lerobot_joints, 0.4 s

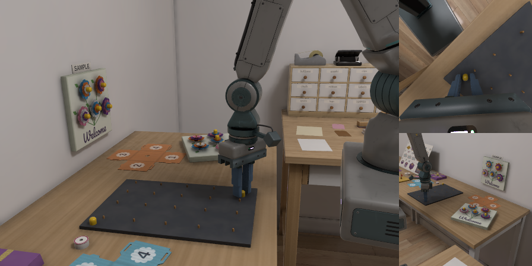R joints -28 27 -9 137 15 17 33, 383 117 825, 1 0 -100, 46 89 1, 21. Torso joints 500. Base. Camera 199 814 1175, 37 -89 -28, -93 -38 -2
{"j1.pos": -28.4, "j2.pos": 27.1, "j3.pos": -9.4, "j4.pos": 136.5, "j5.pos": 15.1, "j6.pos": 16.8, "j7.pos": 33.2, "grip.pos": 19, "t1.pos": 500.2, "forward.pos": 0.0, "left.pos": 0.0, "turn_left.pos": 0.0}

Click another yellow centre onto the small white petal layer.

{"j1.pos": -29.1, "j2.pos": 26.0, "j3.pos": -10.2, "j4.pos": 136.6, "j5.pos": 14.7, "j6.pos": 17.9, "j7.pos": 33.6, "grip.pos": 0, "t1.pos": 500.2, "forward.pos": 0.0, "left.pos": 0.0, "turn_left.pos": 0.0}
